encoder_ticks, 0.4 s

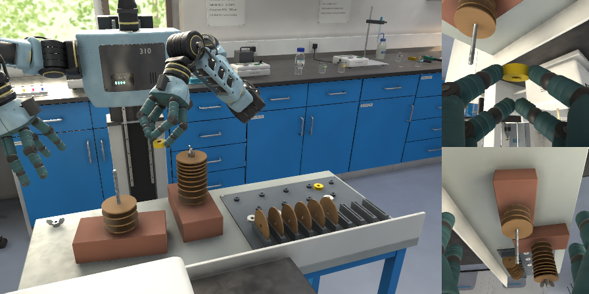R joints 119 56 -116 91 -57 73 38, 522 -232 224, 7 37 -93, -99 17 0, 112, tips 19 -66 131, 19 66 131, -19 66 131, -19 -66 131. L joints 59 17 -41 104 48 -93 -77, 548 -2 259, 48 -43 -77, 70 72 4, 21, tips 18 19 131, 19 -18 131, -19 -7 127, -19 7 128. Torso joints 679. Base. Camera 1255 -88 534, -87 28 -39, 31 95 0
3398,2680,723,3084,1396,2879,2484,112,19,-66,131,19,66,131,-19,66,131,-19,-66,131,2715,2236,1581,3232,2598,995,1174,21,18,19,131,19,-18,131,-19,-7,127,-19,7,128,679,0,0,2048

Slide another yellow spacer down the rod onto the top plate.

3399,2680,723,3085,1396,2879,2484,112,19,-66,131,19,66,131,-19,66,131,-19,-66,131,2723,2120,1489,3125,2537,1118,1142,6,18,10,129,19,-4,127,-19,-7,126,-19,5,127,679,0,0,2048
